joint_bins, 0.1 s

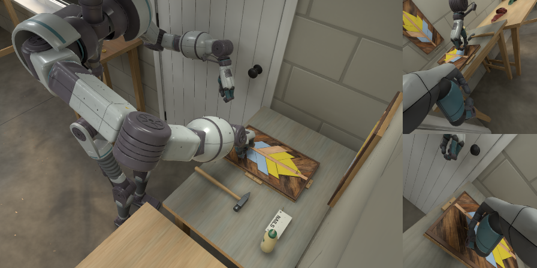R joints 101 23 -125 98 66 -16 10, 631 98 898, 18 2 -98, 17 98 5, 0, tips 24 49 133, 28 68 135, 9 55 81. L joints -13 43 19 125 67 -74 -32, 414 387 913, 0 0 -100, -72 69 0, 4, tips 24 -41 133, 27 -75 136, 9 -55 93. Torso joints 557. Base. Camera 787 -750 1897, -27 63 -73, 90 43 3

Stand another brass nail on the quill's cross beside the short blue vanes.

129 127 128 125 169 128 83 0 128 128 128 128 128 128 128 128 128 128 128 128 129 128 128 128 8 128 128 128 128 128 128 128 128 128 127 128 128 128
